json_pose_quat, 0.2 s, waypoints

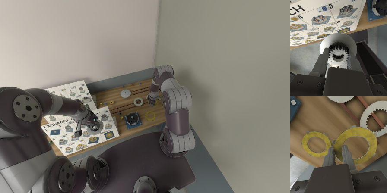R 441 -252 932, 0 0 -100, 80 -60 0, 21. L 318 197 1138, -1 1 -100, -44 -90 -1, 45. Base. Camera 10 -25 1755, 54 -20 -82, -34 -94 0
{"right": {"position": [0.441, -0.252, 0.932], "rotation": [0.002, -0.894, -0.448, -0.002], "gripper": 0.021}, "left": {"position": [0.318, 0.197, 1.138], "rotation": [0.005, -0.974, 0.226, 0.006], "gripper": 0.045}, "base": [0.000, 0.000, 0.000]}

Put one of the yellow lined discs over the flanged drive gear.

{"right": {"gripper": 0.010}, "left": {"position": [0.332, 0.143, 1.139], "rotation": [-0.001, -0.974, 0.226, 0.004], "gripper": 0.033}}
